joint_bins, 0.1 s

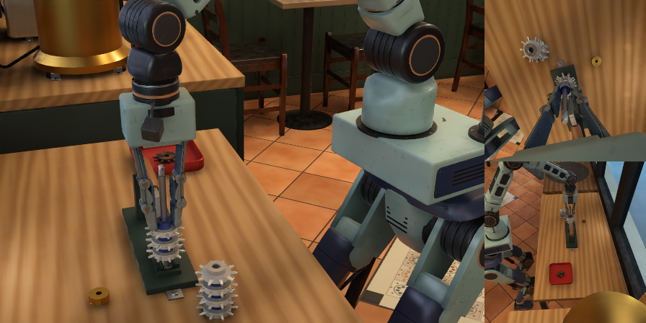R joints 0 29 8 98 -5 53 -67, 532 55 113, 0 0 -100, 98 -22 0, 23. Torso joints 328. Base. Camera 861 851 592, -46 -78 -42, -86 51 0

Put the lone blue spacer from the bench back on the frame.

128 128 128 129 128 127 128 92 128 128 128 128
